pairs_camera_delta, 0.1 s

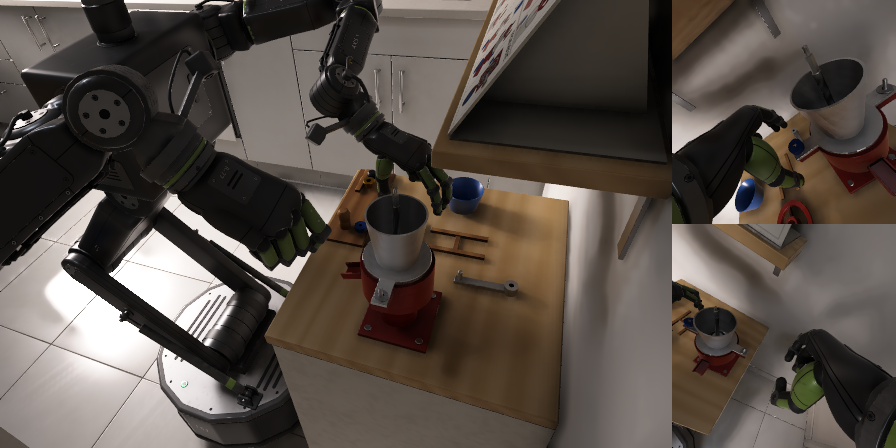R -56 25 517, 16 60 78, 92 18 -34, 16, tips 17 25 106, 17 68 108, 6 44 74, -10 40 66, -22 39 60. L 128 -35 765, 26 81 52, -83 -9 55, 79, tips 15 1 124, 23 -92 126, 6 -94 125, -10 -40 66, -21 -39 59. Base. Camera 686, -10 -73 -68

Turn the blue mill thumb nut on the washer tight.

R: position x=+0 y=+0 z=+0 grip=+1 thumb thumb_x=+0 thumb_y=+0 thumb_z=+0 index index_x=+0 index_y=+0 index_z=+0 middle middle_x=+0 middle_y=+0 middle_z=+0 ring ring_x=+0 ring_y=+0 ring_z=+0 little little_x=+0 little_y=+0 little_z=+0 | L: position x=+1 y=+7 z=-1 rotation rx=-0.1 ry=-7.7 rz=+3.1 grip=-18 thumb thumb_x=+0 thumb_y=-12 thumb_z=+0 index index_x=+0 index_y=+8 index_z=-1 middle middle_x=+0 middle_y=+12 middle_z=+0 ring ring_x=+0 ring_y=+0 ring_z=+0 little little_x=+0 little_y=+0 little_z=+0 | base forward=+0 left=+0 turn_left=+0.0
